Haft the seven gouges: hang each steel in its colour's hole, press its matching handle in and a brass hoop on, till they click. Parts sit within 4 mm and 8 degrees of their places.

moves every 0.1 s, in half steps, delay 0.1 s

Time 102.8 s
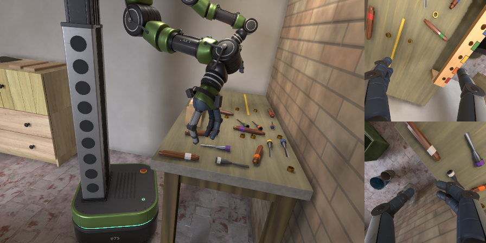C523 R520571395503600498570500572043t500469645i512530646m488530646e462496459 L567547557500600500401500484126t500575645i512426647m488426647e504460570

R523524526497450497500t500512497i500490498m500490498
R523524526497452497500t500497501i500502501m500502501
R523524526497452497500t500506499i500495500m500495500
R525524526497452497500t500495503i500503502m500503502
R523526526497452499500t500496502
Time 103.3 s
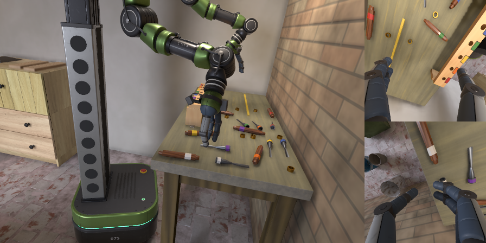C523 R525577400505600497542500591028t500478644i512523645m488523645e459497462 L567547557500600500401500484126t500575645i512426647m488426647e504460570

R522526524497450499500
R522526524497450497500i500501500m500501500
R524526524499450496500
R524526524499452496500
R525530526499454496500
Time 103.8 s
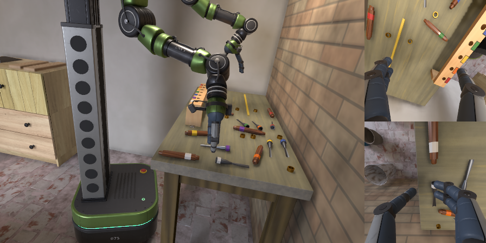C523 R530582405507600498509501600035t500473646i512525647m488525647e457498464 L567547557500600500401500484126t500575645i512426647m488426647e504460570

R526536528497454497500
R525538526497464499500
R522538522497476499500
R516528516499488498500
hold
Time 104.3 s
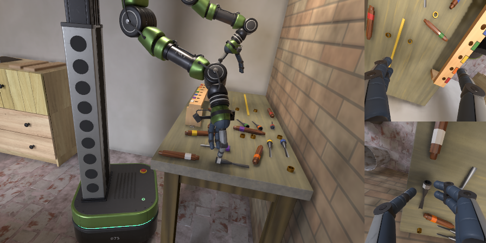C523 R535590410508600499484503599035t500473646i512525647m488525647e458497465 L567547557500600500401500484126t500575645i512426647m488426647e504460570

R503506503
hold
R498498501
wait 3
R497496503
hold
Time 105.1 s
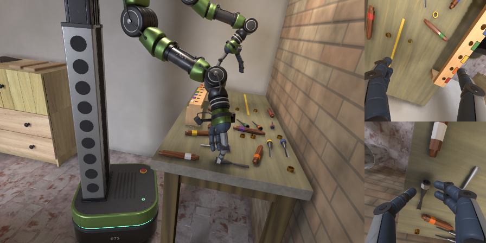C523 R536591410509600499482503598035t500473646i512525647m488525647e459497464 L567547557500600500401500484126t500575645i512426647m488426647e504460570

hold
R496496501
hold
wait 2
R500508500
R500520500
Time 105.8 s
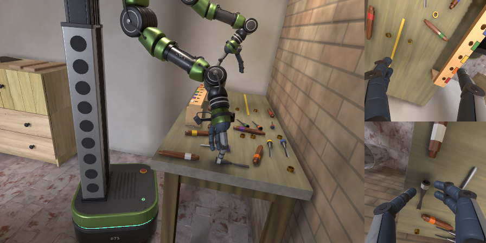C523 R536591410509600499482503598035t500473646i512525647m488525647e458497464 L567547557500600500401500484126t500575645i512426647m488426647e504460570

R502534499
R502540499
R503538501
R503528501498500501500
R501518502
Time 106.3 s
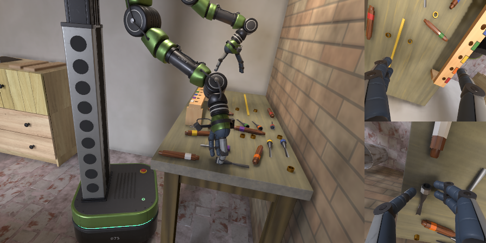C523 R536597410509600499482503598035t500473646i512525647m488525647e463497462 L567547557500600500401500484126t500575645i512426647m488426647e504460570

hold
hold
Rt500505500i500497500m500496500
Rt500512500i500489501m500488500
Rt500512500m500488500
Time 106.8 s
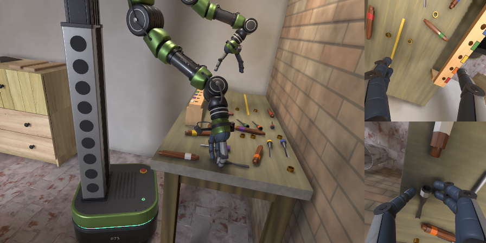C523 R537599410509600498483503598035t500473646i512525646m488525647e465496461 L567547557500600500401500484126t500575645i512426647m488426647e504460570

Ri500489500m500489500
Rt500503500i500494500m500498500 L496498501
Rt500500499i500494500m500500499
Rt500506498i500498499m500494498
Rt500513495i500493497m500488496
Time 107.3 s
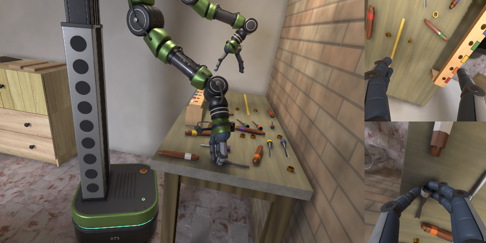C523 R537599410509600498483503598015t500483646i512515647m488517647e465496461 L567547557500600500401500484126t500575645i512426647m488426647e504459570

Rt500519492i500490496m500483494
Rt500519491i500490496m500482493
Rt500517492i500493497m500481492
Rm500480492
Rt500513494i500496498m500482493
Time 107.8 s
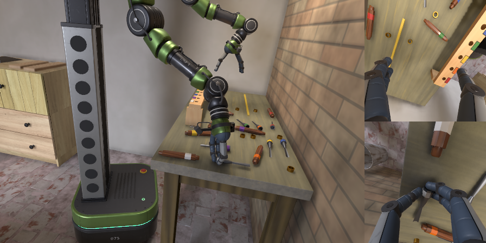C523 R537599410509600498483503598009t500487644i512509645m488517647e465496461 L567547557500600500401500484126t500575645i512426647m488426647e504460570

Rt500515494i500495498
Rt500516493i500494497m500481492
Ri500494498
hold
R496490501
R496476501m500479492
R497460509503502497500t500513494i500496498m500481492
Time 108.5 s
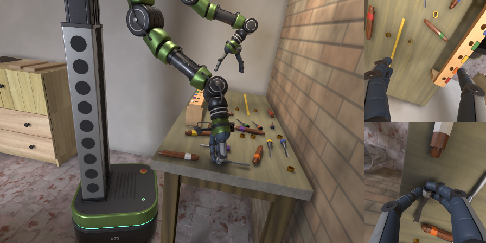C523 R537599410508600498483503598009t500488644i512509645m488517647e465496461 L567547557500600500401500484126t500575645i512426647m488426647e504460570

R497446524509508489500t500510496i500499499m500483493
R499446542515516482500
R502458560522522476500t500512495i500497498m500481492
R505470570527526473500t500514494i500495498m500480491
R507478573531528471500t500515493i500494498m500478491
